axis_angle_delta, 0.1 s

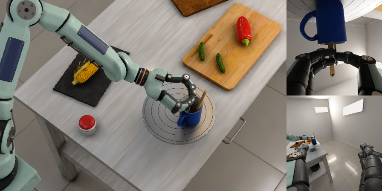R 467 -70 1231, 49 86 -12, 84 -51 -20, 152, tips 0 -92 177, 15 90 178, -15 90 178. L 473 750 1085, 88 35 -31, -36 93 3, 0, tips 0 12 158, 15 -7 160, -15 -7 160. Camera 917 -7 2462, -36 41 -84, 78 62 -3

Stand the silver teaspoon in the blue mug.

right position: 0.0 0.0 0.0
left position: 0.0 0.0 0.0; gripper: 0.4; thumb: 0.0 0.6 0.1; index: 0.0 -0.8 0.0; middle: 0.0 -0.8 0.0
